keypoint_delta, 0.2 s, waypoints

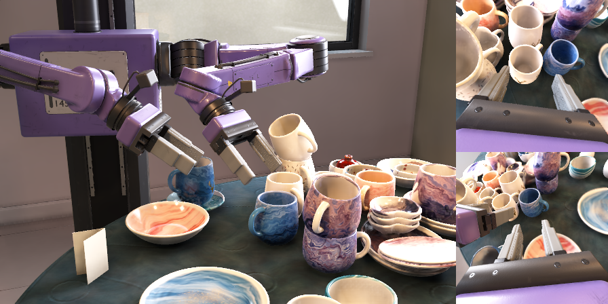R -66 279 832, 82 55 -18, -24 4 -97, 36. L 60 321 903, 58 66 -47, -63 0 -78, 77. Camera 414, 0 30 95, 100 0 0

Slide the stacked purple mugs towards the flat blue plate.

R501509444505493497503495497 L507474470489511500503504511
